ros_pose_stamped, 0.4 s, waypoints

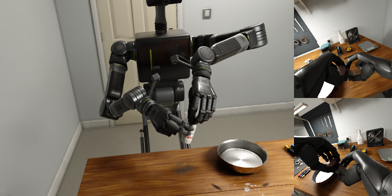R 642 8 121, 18 82 -55, 97 -5 24, 26, tips 15 25 124, 23 67 125, 5 66 125, -10 43 56, -22 42 51. L 630 23 154, 22 -33 -92, -97 -4 -22, 24, tips 15 -31 124, 21 -67 126, 4 -73 125, -13 -66 122, -28 -68 109. Camera 1306 -130 518, -92 2 -39, 5 100 -8
right_pose: {position: {x: 0.6417, y: 0.0076, z: 0.1207}, orientation: {x: -0.597, y: -0.646, z: -0.410, w: 0.241}}
right_gripper: {position: 0.0261}
right_thumb: {thumb_x: 0.0149, thumb_y: 0.0252, thumb_z: 0.1241}
right_index: {index_x: 0.0230, index_y: 0.0667, index_z: 0.1255}
right_middle: {middle_x: 0.0053, middle_y: 0.0659, middle_z: 0.1253}
right_ring: {ring_x: -0.0103, ring_y: 0.0427, ring_z: 0.0556}
right_little: {little_x: -0.0220, little_y: 0.0420, little_z: 0.0509}
left_pose: {position: {x: 0.6295, y: 0.0231, z: 0.1538}, orientation: {x: 0.695, y: -0.691, z: 0.197, w: 0.039}}
left_gripper: {position: 0.0239}
left_thumb: {thumb_x: 0.0149, thumb_y: -0.0313, thumb_z: 0.1237}
left_index: {index_x: 0.0210, index_y: -0.0670, index_z: 0.1257}
left_middle: {middle_x: 0.0038, middle_y: -0.0732, middle_z: 0.1250}
left_ring: {ring_x: -0.0129, ring_y: -0.0662, ring_z: 0.1218}
left_little: {little_x: -0.0278, little_y: -0.0681, little_z: 0.1094}

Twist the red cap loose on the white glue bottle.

right_pose: {position: {x: 0.6418, y: 0.0062, z: 0.1210}, orientation: {x: -0.596, y: -0.645, z: -0.413, w: 0.242}}
right_gripper: {position: 0.0118}
right_thumb: {thumb_x: 0.0172, thumb_y: 0.0600, thumb_z: 0.1102}
right_index: {index_x: 0.0215, index_y: 0.0493, index_z: 0.1193}
right_middle: {middle_x: 0.0058, middle_y: 0.0511, middle_z: 0.1197}
right_ring: {ring_x: -0.0106, ring_y: 0.0422, ring_z: 0.0562}
right_little: {little_x: -0.0212, little_y: 0.0410, little_z: 0.0517}
left_pose: {position: {x: 0.6318, y: 0.0234, z: 0.1551}, orientation: {x: 0.929, y: -0.312, z: 0.157, w: 0.123}}
left_gripper: {position: 0.0085}
left_thumb: {thumb_x: 0.0160, thumb_y: -0.0421, thumb_z: 0.1198}
left_index: {index_x: 0.0210, index_y: -0.0574, index_z: 0.1229}
left_middle: {middle_x: 0.0037, middle_y: -0.0706, middle_z: 0.1241}
left_ring: {ring_x: -0.0129, ring_y: -0.0663, ring_z: 0.1218}
left_little: {little_x: -0.0277, little_y: -0.0682, little_z: 0.1094}
